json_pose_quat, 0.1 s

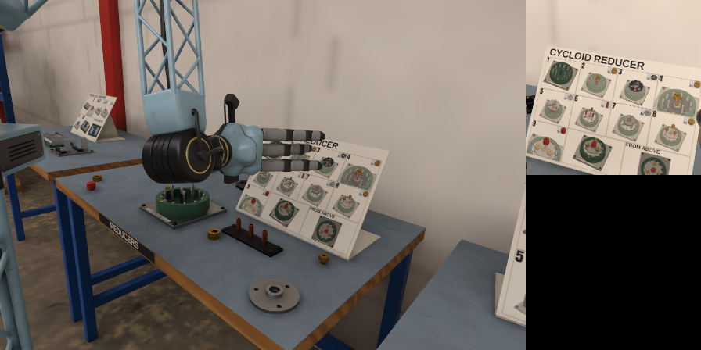R 141 -620 287, 82 -56 -7, -56 -83 4, 152, tips 0 -93 176, 30 124 158, 0 90 178, -30 124 158. Camera -581 -553 432, 95 -8 -29, -7 -100 5
{"arm": {"position": [0.141, -0.620, 0.287], "rotation": [0.214, 0.703, -0.203, 0.647], "gripper": 0.152, "thumb": [0.000, -0.093, 0.176], "index": [0.030, 0.124, 0.158], "middle": [0.000, 0.090, 0.178], "ring": [-0.030, 0.124, 0.158]}}

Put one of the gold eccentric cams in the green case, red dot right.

{"arm": {"position": [0.144, -0.621, 0.285], "rotation": [0.214, 0.705, -0.203, 0.645], "thumb": [0.000, -0.092, 0.176], "index": [0.030, 0.125, 0.157], "ring": [-0.030, 0.125, 0.157]}}
